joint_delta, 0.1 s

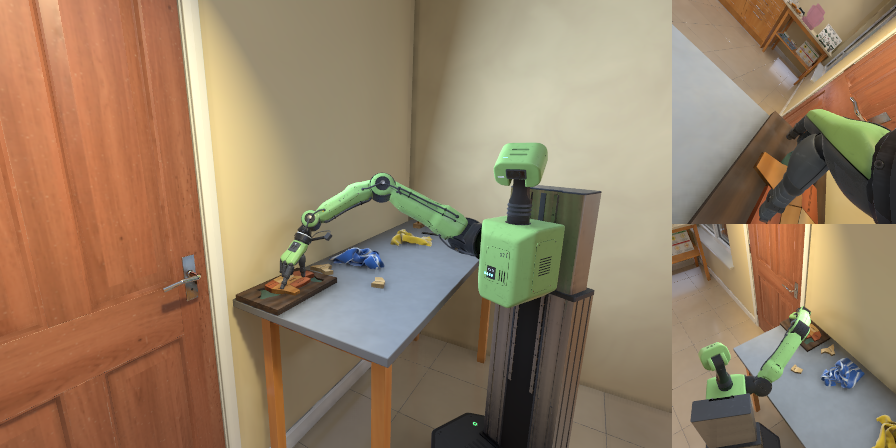R joints -45 138 69 35 110, 610 -450 952, 5 -16 -99, 88 48 -4, 70, tips 15 -12 123, 15 104 124, 6 44 75, -10 40 66. Torso joints 559. Base. Camera 1004 638 1420, -45 -86 -23, -88 47 -2

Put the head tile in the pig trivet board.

R518473492533448501t501500500i500502499m500500499r500500499 B500500500
